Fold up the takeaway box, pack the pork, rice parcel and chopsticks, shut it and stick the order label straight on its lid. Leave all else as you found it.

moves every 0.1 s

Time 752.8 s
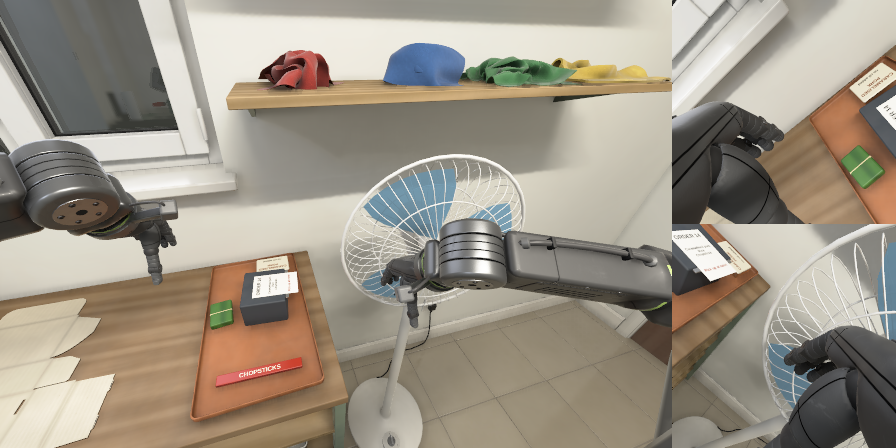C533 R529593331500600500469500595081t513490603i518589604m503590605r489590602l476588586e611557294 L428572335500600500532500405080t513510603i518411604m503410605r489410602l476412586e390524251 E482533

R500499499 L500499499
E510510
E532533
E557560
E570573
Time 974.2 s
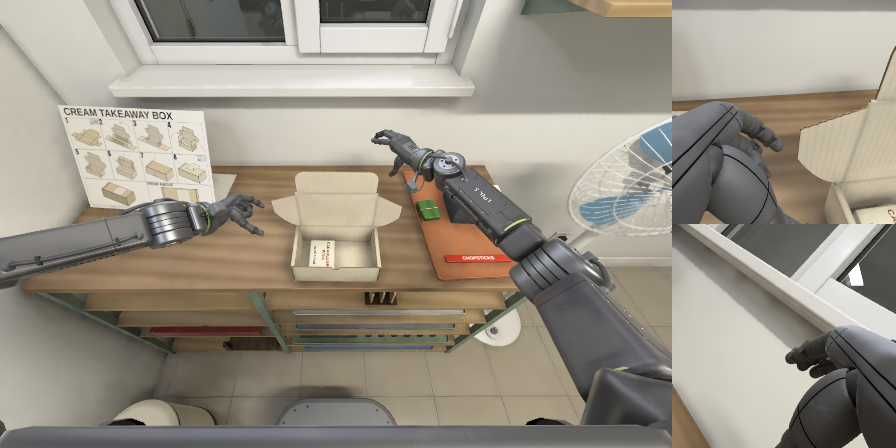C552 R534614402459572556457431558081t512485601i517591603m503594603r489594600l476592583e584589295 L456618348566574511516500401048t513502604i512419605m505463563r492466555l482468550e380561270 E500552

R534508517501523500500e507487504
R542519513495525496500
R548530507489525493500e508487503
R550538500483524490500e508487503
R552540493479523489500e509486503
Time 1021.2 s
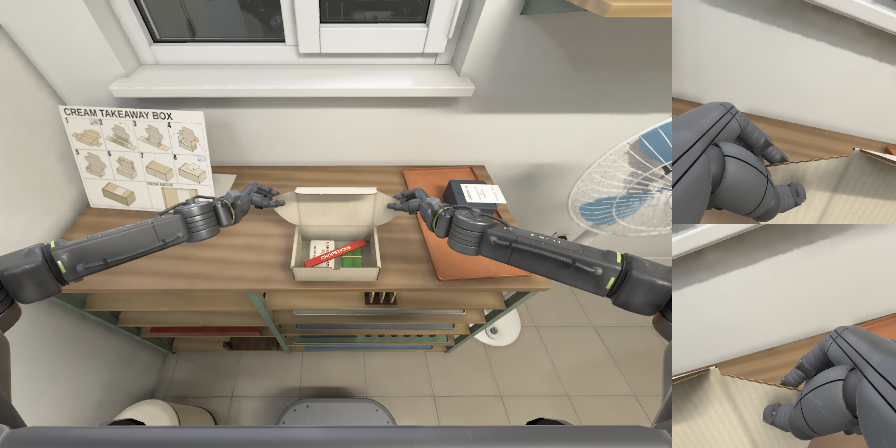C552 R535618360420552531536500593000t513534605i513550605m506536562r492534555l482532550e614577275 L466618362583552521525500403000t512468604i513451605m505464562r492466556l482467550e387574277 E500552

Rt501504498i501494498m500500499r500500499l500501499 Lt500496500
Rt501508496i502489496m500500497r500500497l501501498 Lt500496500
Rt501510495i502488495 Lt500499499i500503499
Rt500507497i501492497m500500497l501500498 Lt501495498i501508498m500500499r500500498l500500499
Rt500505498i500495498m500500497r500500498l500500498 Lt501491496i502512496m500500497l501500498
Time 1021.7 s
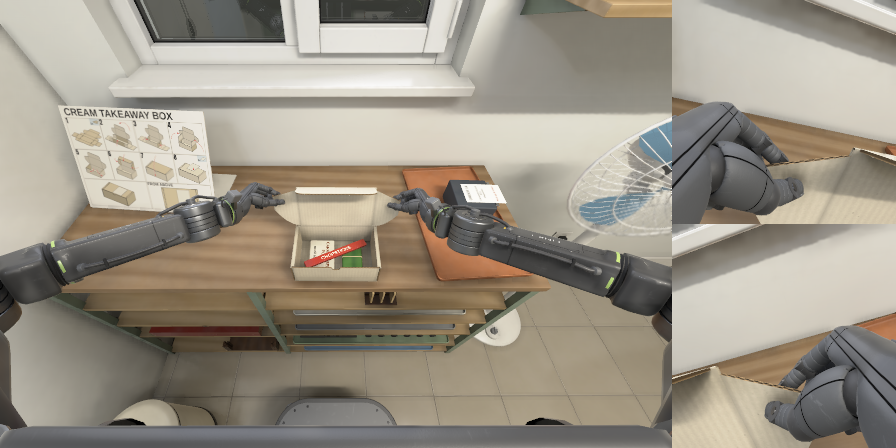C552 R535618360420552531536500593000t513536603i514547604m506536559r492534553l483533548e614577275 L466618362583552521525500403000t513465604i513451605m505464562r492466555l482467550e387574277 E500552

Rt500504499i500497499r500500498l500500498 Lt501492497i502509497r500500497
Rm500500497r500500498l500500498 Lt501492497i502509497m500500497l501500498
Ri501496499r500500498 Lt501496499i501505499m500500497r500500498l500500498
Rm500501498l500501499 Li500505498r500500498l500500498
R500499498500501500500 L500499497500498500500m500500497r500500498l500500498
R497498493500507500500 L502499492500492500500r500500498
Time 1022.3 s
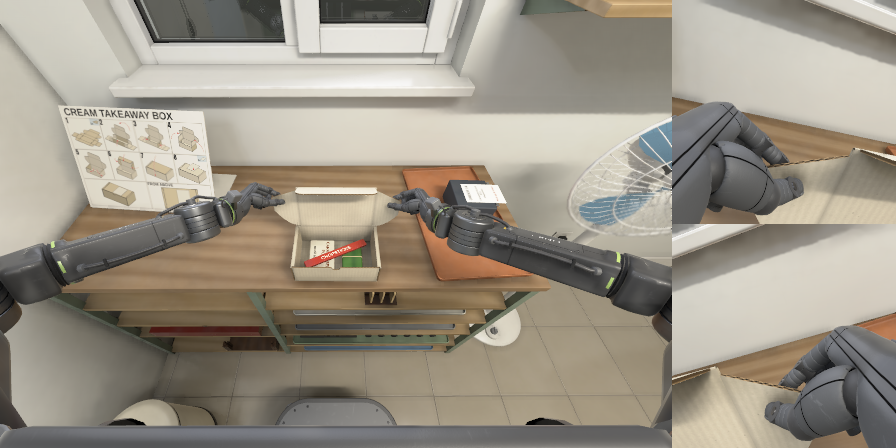C552 R535618360420552531536500593000t513536604i514548605m506537555r492534550l482534545e614577275 L466618362582552522526500403000t513464604i513452605m505463556r492466551l482467546e387575277 E500552

R494498488500514500500r499501499 L504498486500485500500
R490497484500519500500e492515502 L507497481501479500500
R487496483500522500500t501505499i500493498l500500499 L510497479501476500500t500495498i501507498m500499499r500499499l500499499e507527491
R483496483501523500500t502506498i501492497m500500499r500501499 L514496479501474499500t501494498i502510497e513528498
R481497483501523500500t502507497i502489496l500501499 L518497479501474499500t502493497i502511496m500499499r500499498l500499498
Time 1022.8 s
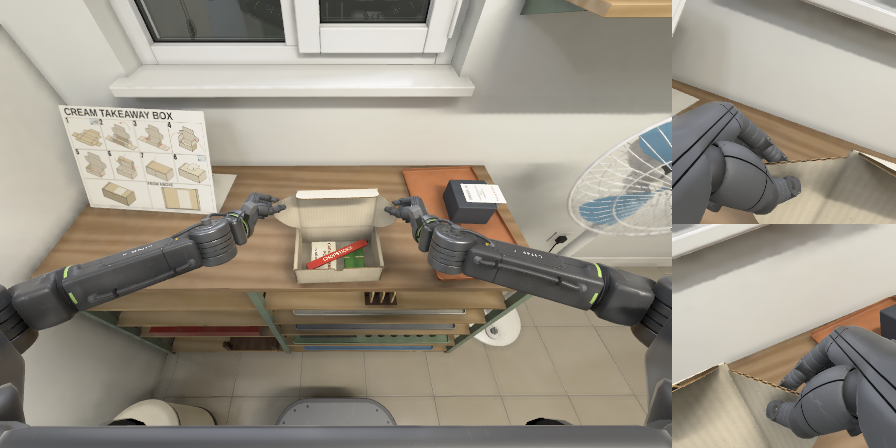C552 R532617355432552551559500580000t513537603i513549605m506538554r491535548l482534544e612582275 L468617356572552545552500415000t512462603i514451605m506462554r492465549l482466545e389583273 E500552

R479499481501521501500t502507497i502487495m500500499r500501499l500501499e472532510 L521498478501475499500t502492497i502513495m500500499
R479501480501520501500t501509496i502486495m500500499r500501499e469538506 L522500477501477499500t502491496i502515494
R478504478501517501500t500511495e465546498 L523502476501479499500t503491496m500500499r500499499l500499499e534537506
R477506478500515501500t499509497i503483494r500500499e455566477 L525506476501481499500e539544501
R481511478500513501500t498507497e452572461 L524509476500484499500t502492497e544555485
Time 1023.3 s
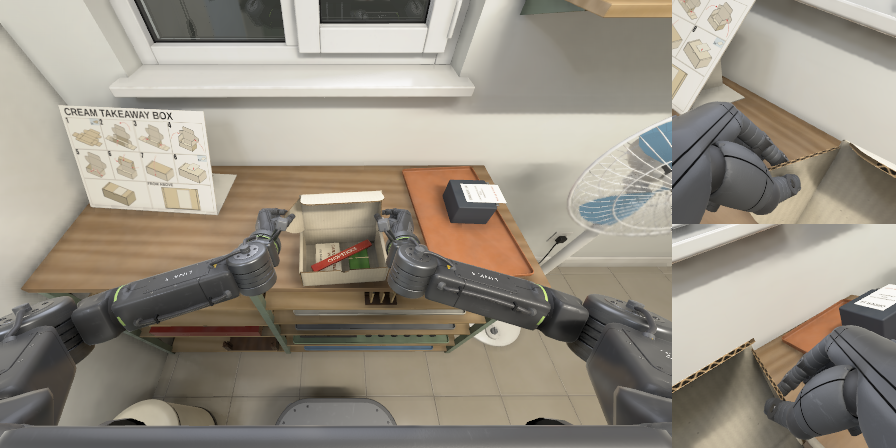C552 R525617348447551567578499563000t515537603i512557607m506537553r491536547l481535543e600597276 L475618348556551565575501434000t513462603i513451605m506462553r492464547l482465543e398596274 E500552

R487514479499510501500t498506498i504476492e454565453 L519512478500487500500t501491496i503515494e548562466
R493513485499507500500e467543462 L511512484499491500500t500488495i503514495e539550465
Lt500488495
hold
hold
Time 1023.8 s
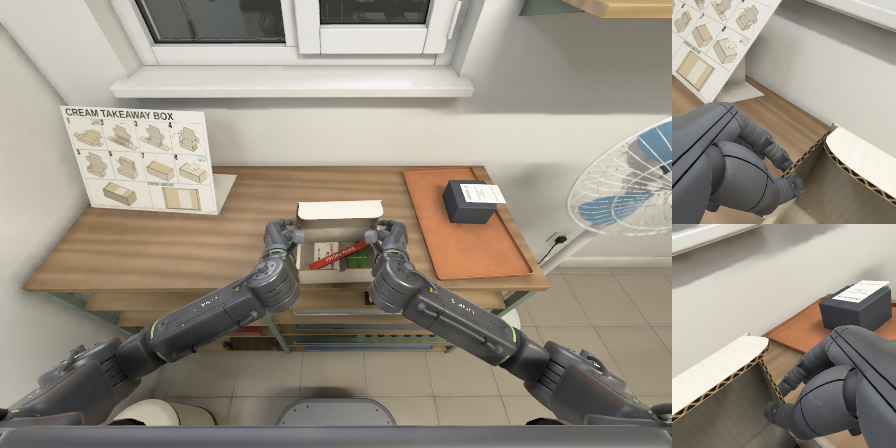C551 R524621344453552572583498555000t513536604i512556607m506537553r491536547l481535543e589614264 L478620344549551571582501443000t514463603i515450606m506462553r492464547l482465543e411612265 E500552

R497503499
hold
hold
R499506495499497501500e501504491 L506506495499500500500e508508493
R502510491499496501500e502507481 L509510489499499500500e514515484
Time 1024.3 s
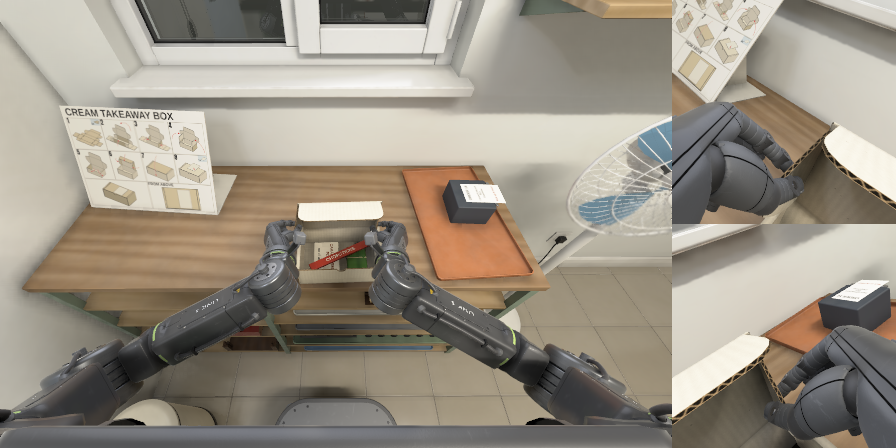C551 R524621343453552571583499556000t513535604i512556607m506537553r491536547l481535543e588614263 L478621343548551571582501443000t514463603i515450606m506462553r492464547l482465543e411613264 E500552

R504513488499496501500e503508473 L511513485499498500500e519520477
R505515487499496501500e502509470 L512515483499498500500e521520473
R504516488500496501500t499510496e499509470 L511517484e520519471
R503517488e497509470 L509519485e518517470
R501518489e497508475 L507521486e515514469
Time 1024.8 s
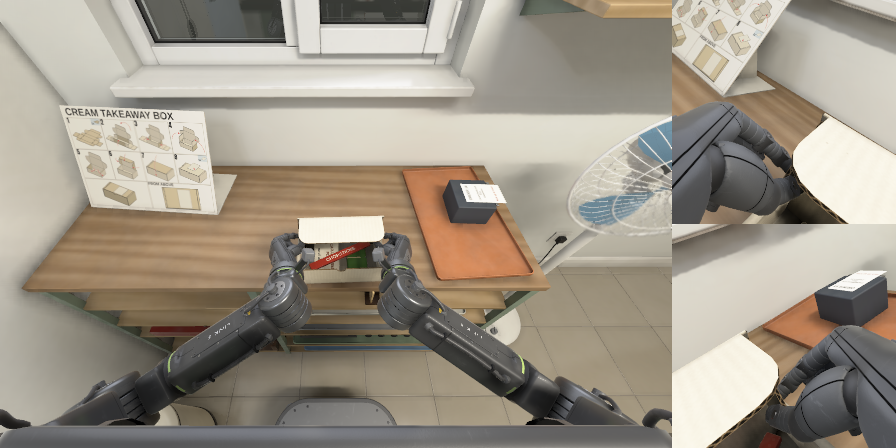C551 R526627339450551570581499559000t511534604i513552606m506537553r491536547l481535543e589618252 L480626337545551573584501446000t514464603i515447606m506462553r492464547l482465543e418620254 E500552

R500518490 L505521488499501499500e513511470
R499514493 L504516491e510508478
R499508496t502511496 L504510495e506504487
Le503502495
hold
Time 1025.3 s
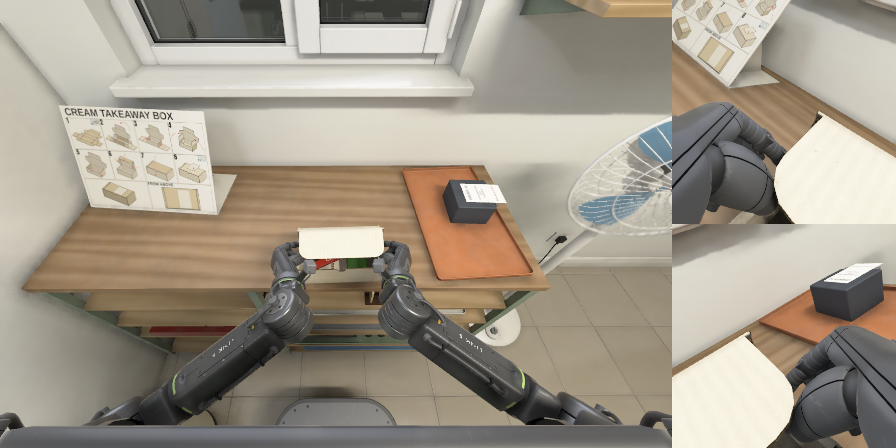C551 R526631336450551570581499559000t511534604i513551606m506537553r491536547l481535543e588619247 L481630335546551573585501447000t514464604i515447606m506462553r492464547l482465543e422623246 E500552

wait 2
Rt501506498i501491497
Rt499500500i500499500
Rt500499500i500501500
Rt500498500i500501500
Rt500498500i500501500
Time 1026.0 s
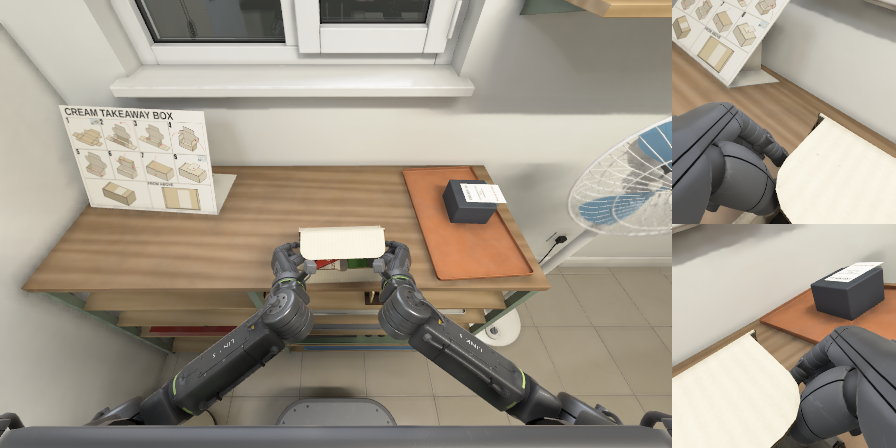C551 R526631336449551569580499559002t511531604i513554606m506537553r491536547l481535543e588619247 L481630335546551573585500447000t514464603i515447606m506462553r492464547l482465543e422623246 E500552

Rt500497500i500502500
Rt500489500i500507499m500500502r500499503l500499502
Rt501483500i500512499m500499506l500499503 L502502499500501500500
Rt502483499i501512498m500500505r500499506l501498504
Rt502486499i501509499m500500505r500499504l500499502
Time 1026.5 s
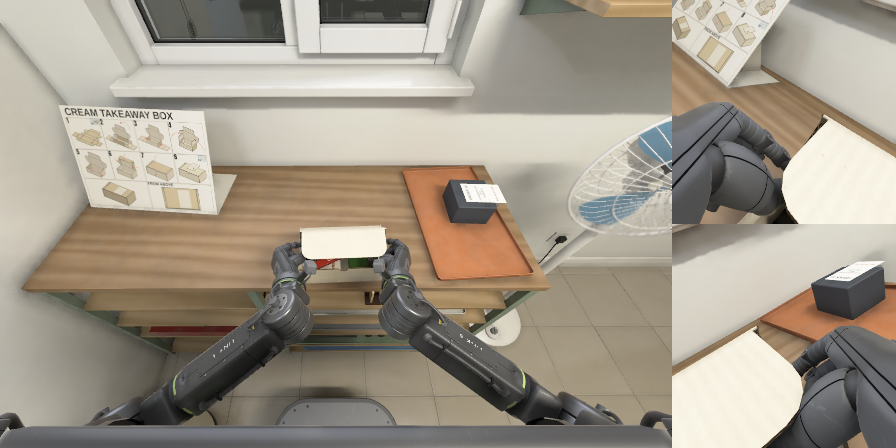C551 R526631336449551569580500560026t512514604i513567604m506537558r492535552l482533547e588619247 L481630335546551573585501447000t514464603i515448606m506462553r492464547l482465543e422623246 E500552

Rm500500504r500500503l501499503 Lt501487494
Rt501500500i500501500r500499503l501500503
Rt500512500i500491500r500500501l501500502
Rt500516499i500488500m500500498r500500498l500500499
Rt500511499i500490500l500500498
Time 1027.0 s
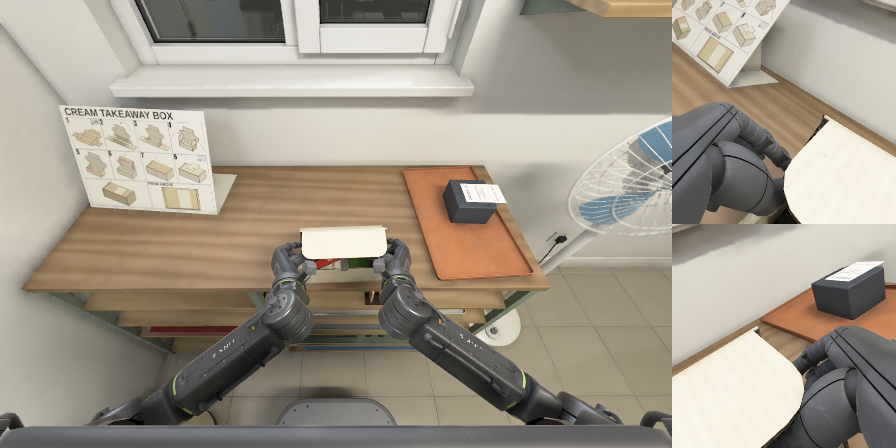C551 R526631336449551569580500560017t513521603i513564605m506537560r492534553l482533548e588619247 L481630335546551573585501447000t514463603i515448606m506462553r492464547l482465543e422623246 E500552

Rt500505500m500500497l500500498
R503497495t500503500i501494499m500500497r500500498l500500498
R509493488t500500501i501498500
R516489482i500497500l500501499e512496479
R522486478t500500501e516493474
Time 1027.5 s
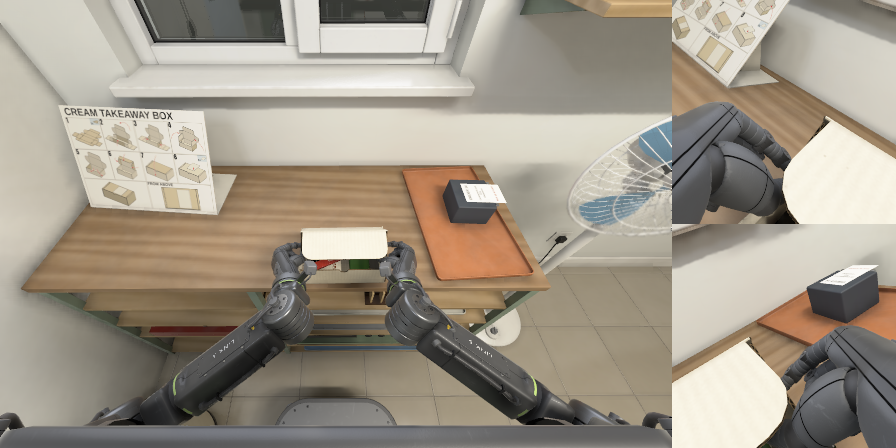C551 R529629333449551569580500560012t513524604i513560605m506537557r492534551l482534546e591618244 L481630334546551573584501446000t514463603i515449606m506462553r492464547l482465543e422623246 E500552

R529487480t500492501i500502501m499500505r500500502l500500502 L502501499
R538488486
R539488492500497498500m500500505
R534486498499492496500r500500502l500500501
R522483502498487494500m500500501l500500501
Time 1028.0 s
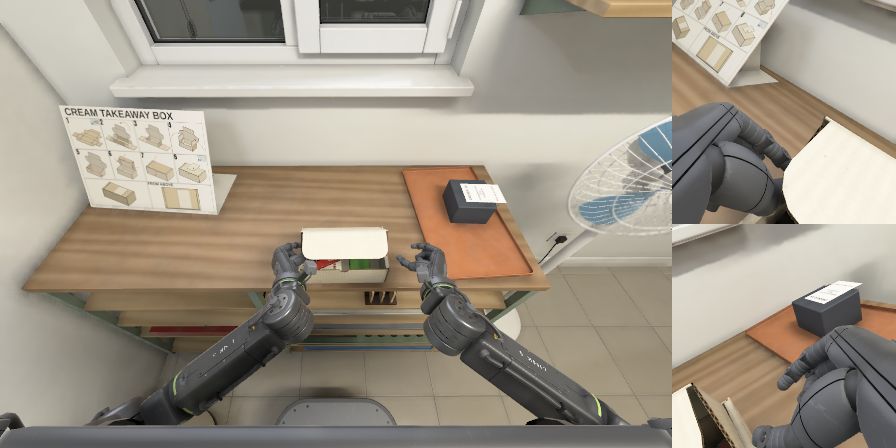C551 R542624329447553566577498564021t513516605i513563606m505536562r492534554l482533548e603610237 L481630335546551573584501446000t514463603i515449606m506462553r492464547l482465543e422623246 E500552

R509481504497483492500t500499500r500500502
R499480506497481491500l501500501
R493480507497479491500e524468525
R491480507497479491500e521468526
R491481507497479491500l500500501 Lt502487495
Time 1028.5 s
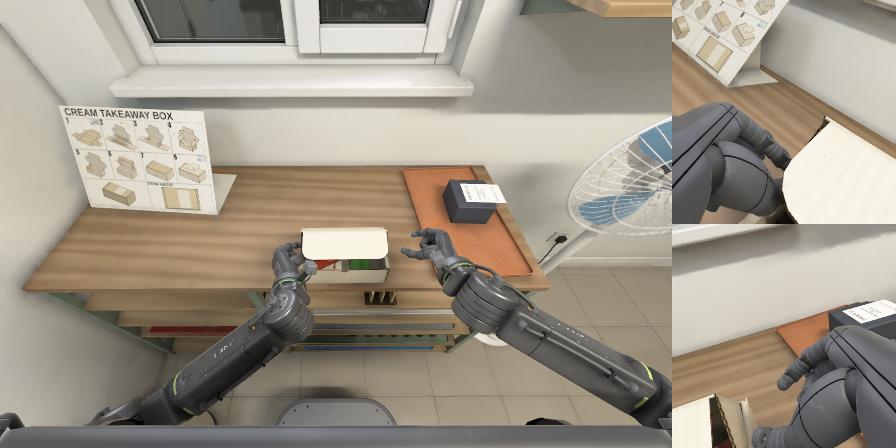C551 R541617331438562548557493582022t513515605i513563606m505536562r492534555l482533549e614597245 L481631335546551573584501446000t514463603i515449606m506462553r492464547l482465543e422623246 E500552

R491481506497479491500
R490481506497478491500
R490480507497478491500
R490480507498478490500
R492483506498482492500
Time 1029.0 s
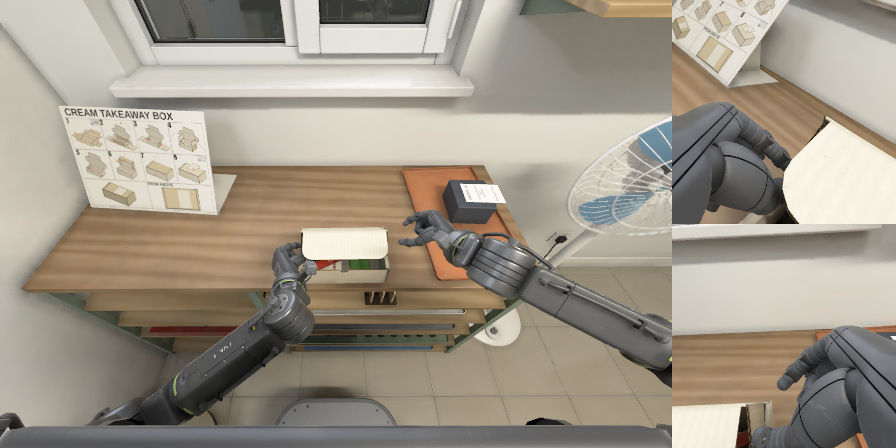C551 R537610333436572527530491595022t513515605i513563606m505536562r492534555l482533550e619587254 L481631334546551573584501446000t514463603i515449606m506462553r492464547l482465543e422623246 E500552

R494488503
hold
hold
R500499499500499500500
hold
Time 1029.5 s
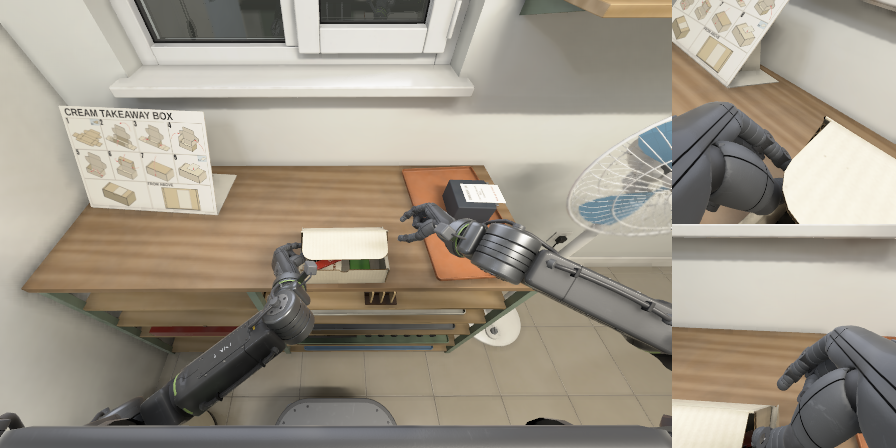C551 R536608334437574522523491597022t513515605i513563606m505536562r492534555l482533550e620584257 L481631334546551573584501446000t514463603i515449606m506462553r492464547l482465543e422623246 E500552

hold
hold
Rt500499500i500501500 Lt503486494i500516494
Rt500494501i500507501m500500509r500499504l500499501
Rt500486501i502517501m499512529r499501523l501497511
Rt500478499i504522498m498531539r497523543l499508532
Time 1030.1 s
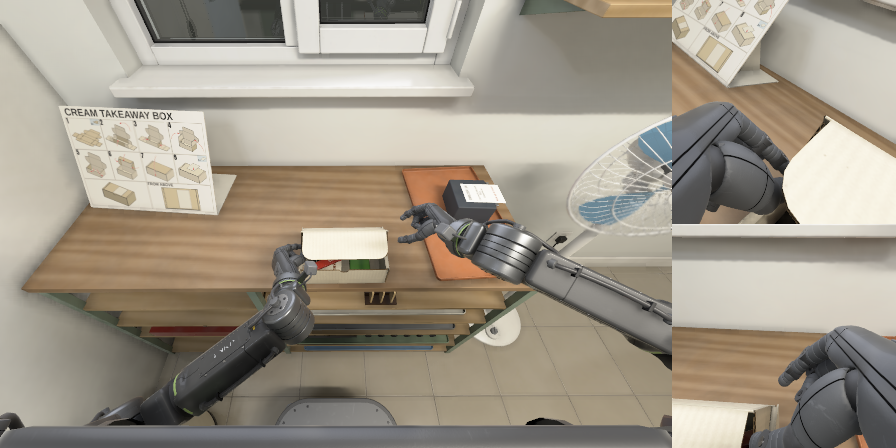C551 R536608334436574522523491597032t513509606i513572607m505537574r492532562l482531553e620583257 L481631334546551573584501446000t514463603i513449606m506462553r492464547l482465543e422623246 E500552

Ri504515498m499549532r498550541l495535539
Rt500487498i503509498m499543514r499550523l493553524
Rm500525502r500534504
Rr500514498l499524494
Rr500507499l500509496 Lt501487494
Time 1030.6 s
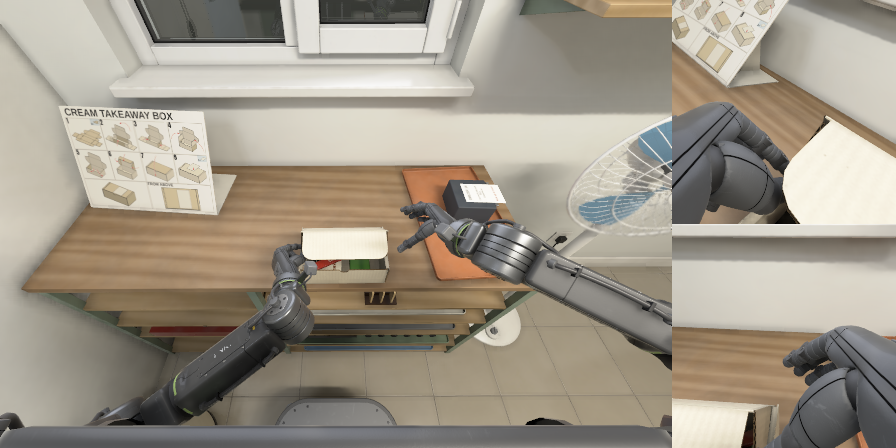C551 R536608334436574522523491597081t513490603i518587605m503589605r490587603l476583588e620583257 L481631334546551573584501446000t514463603i513449606m506462553r492464547l482465543e422623246 E500552

R492499499501497497500t500506501i500495500m500494500r500495499l501490503
R481499499502493492500t500511501i500489500m500488500r500489500l501490504
R469499499504489488500t500515501i500490500m500488500r500489500l500490503
R463498499505486485500t500513500i500494499m500488500r500489500l500496500
R460498499505485484500t500506500i500493499m500490500r500490500l499498499
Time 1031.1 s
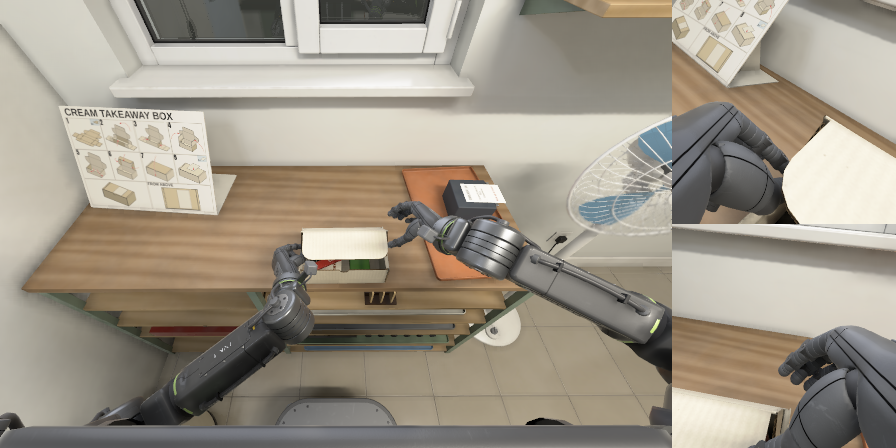C551 R529608333443580518513486598059t513504605i518575606m503576605r490576602l478571593e615588263 L481631334546551573584501446000t514463603i513449606m506462553r492464547l482465543e422623246 E500552

R459498498505484484500t500506500i500496500m500495500r500495500e473511538
R459498498505484484500i500496500m500497500r500497500
R459499498505484484500t500504500i500499500
R460500498504485483500t500508500i500496500m500497500
R460502498503485483500t500501500i500499500m500499500 Lt500487494
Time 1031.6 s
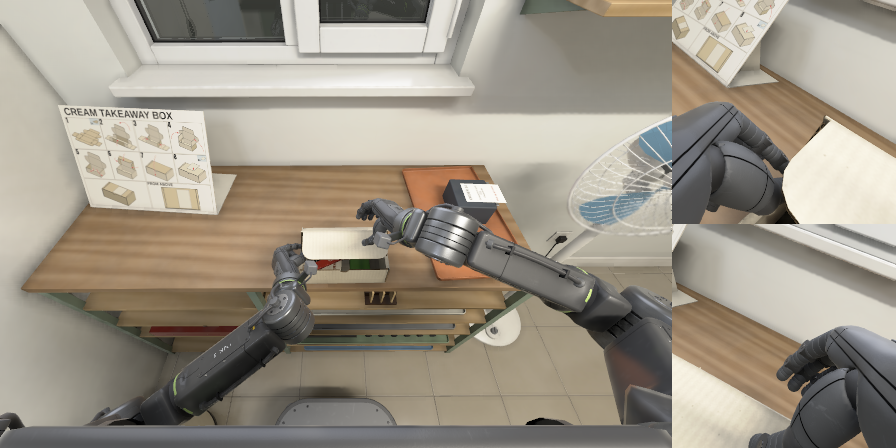C552 R514608333458590513488480597045t513512605i517570605m503569605r490570602l477571591e604592278 L481630334546551573584501446000t514463603i513449606m506462553r492464547l482465543e422623246 E500552

R467506499501487486500t500498500i500499500
R478512502499491491500
R489517503
R496519503502498499500
R499517501503499500500
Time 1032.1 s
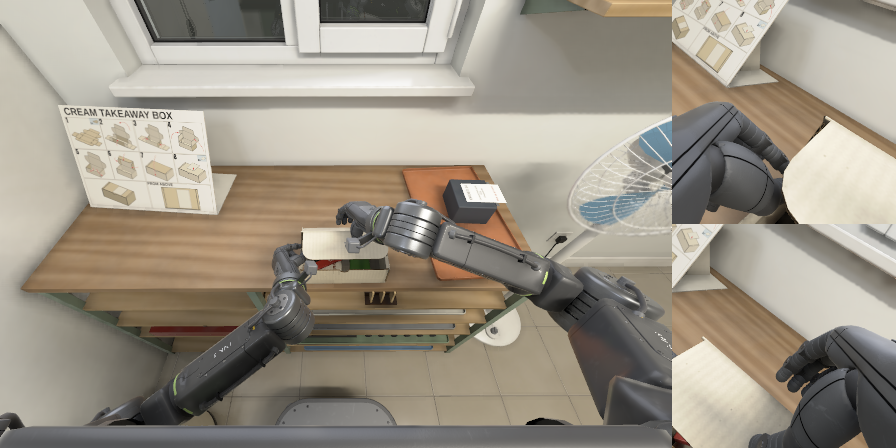C552 R505613334469595509474482595046t513510605i517569605m503568605r490570602l477571591e596594284 L481630334546551573584501446000t514463603i513450606m506462553r492464547l482465543e422623245 E500552

hold
R500505500502500500500
hold
hold
R500500499
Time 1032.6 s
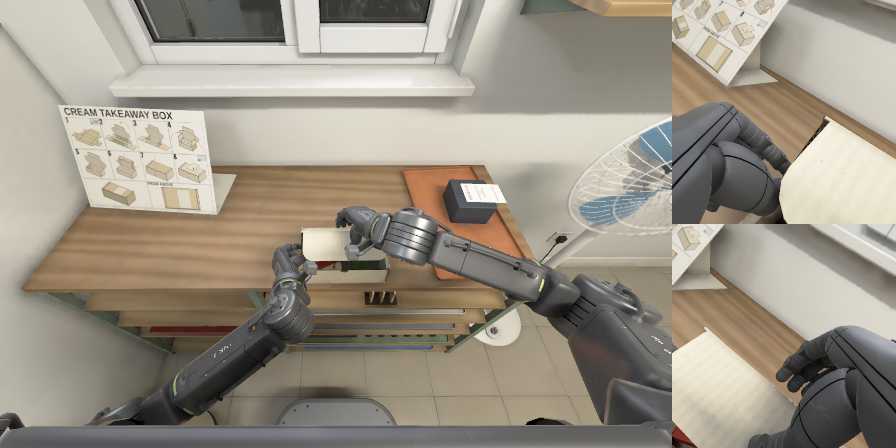C552 R505616334469594512474479594046t513510605i517569605m503568605r490570602l477571591e596595283 L481630334546551573584501446000t514463603i513450606m506462553r492464547l482465543e422623246 E500552

Lt499487494
Lt499493497i501508498
Lt501500500i500501500
Lt501501500i500499500
Lt500501500i500499500
Rt499500500 Lt500502500i500498500
Lt500503500i500498500
Lt499511501i499492499m500502503r500500501l500502502
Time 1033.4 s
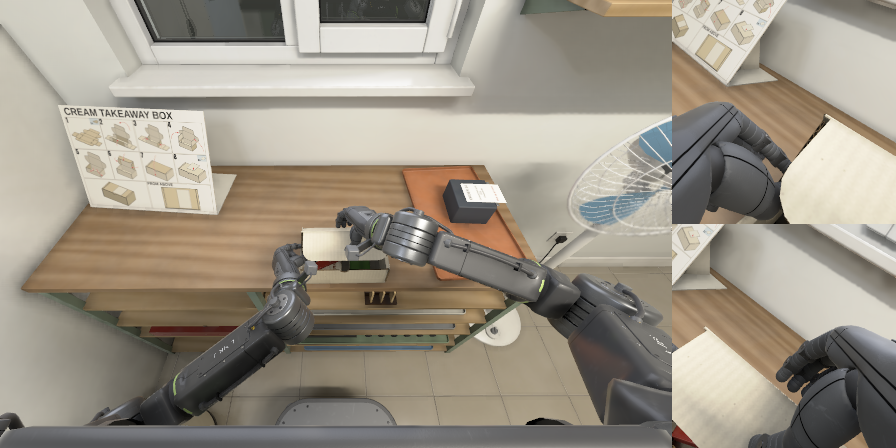C552 R505616334469594512474479594046t513510605i517569605m503568605r490570602l477571591e596595283 L481631334546551572584500446001t514467603i513446606m506462553r492464547l482465543e422623245 E500552

Lt499512501i500491499m500501503r500502505l500501502
Lt499511501i500495499m500501506l500502505
Li501500500m500500505r500501503l500501503
Li500502500m500500505r500500502l501502503
Li500502500m500500504r500500502l501501502
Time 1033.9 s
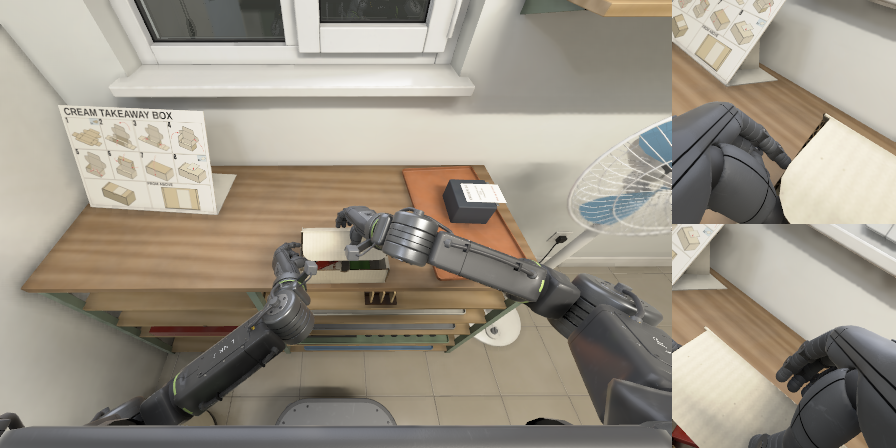C552 R505616334469594512474479594046t513510605i517569605m503568605r490570602l477571591e596595283 L481631334546551572584500446015t513479605i513440605m506463561r492466553l482468548e422623246 E500552

Ll501500501
Lr500500502l500500501
Rt499500500 L497497495
L491493487l500500501e496500484
L483489480e495500471
L477486477e495499460
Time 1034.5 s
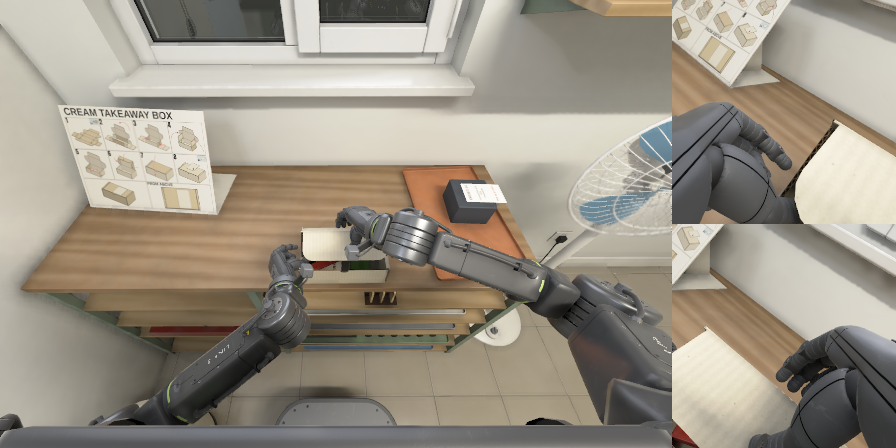C552 R505616334469594512474479594046t513510605i517569605m503568605r490570602l477571591e596595283 L479629331547552572584500446015t513480605i513441605m506464562r492466555l482468549e421623241 E500552

L469486479e493497457
L460488484e481491463
L458490491500502503500
L463491497499506509500
L472492503498510514500
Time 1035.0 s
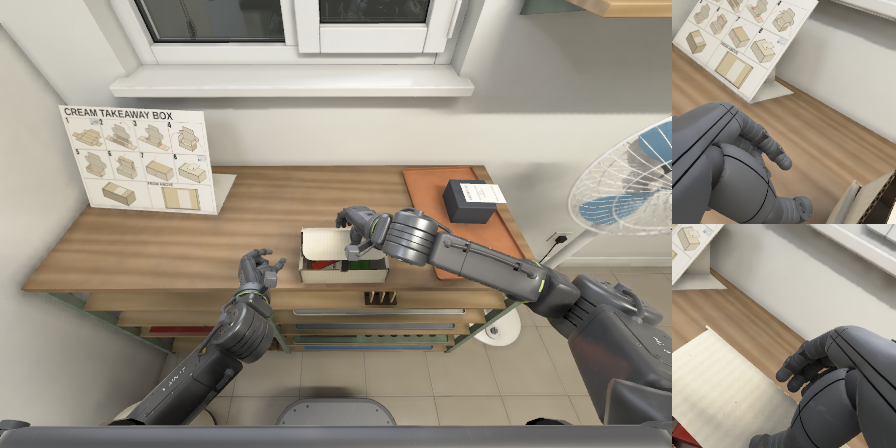C551 R505616334469594512474479594046t512510605i517569605m503568605r490570602l477571591e596595283 L465625326547553571583502444015t513480605i513441605m506464562r492466555l482468550e412619230 E500552

L481494506498513517500
Rt501500500 L487494507498514518500
L491495507497515519500
L493495507497515519500
L494495508497515519500e475479524
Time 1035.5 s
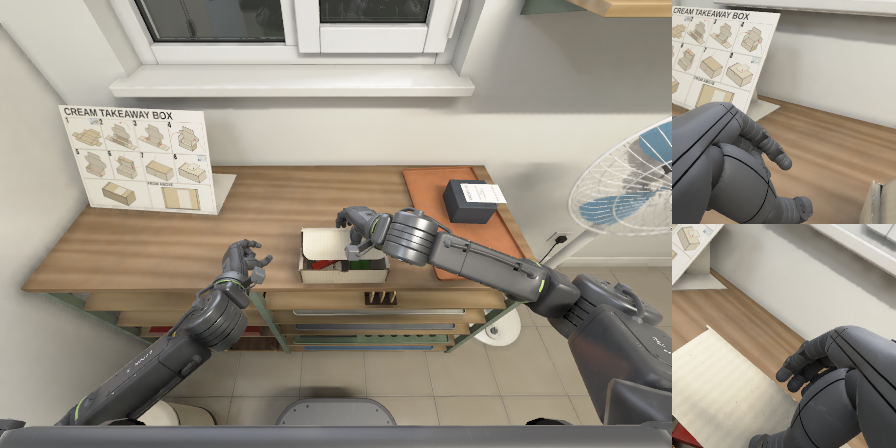C552 R505616334469594512474479594046t512510605i517569605m503568605r490570602l477571591e596595283 L460623328544567560568518429015t513480605i513441605m506464562r492466555l482468550e400612236 E500552

L495496507498512516500e480482520
hold
L499499501499504505500
hold
L500499499
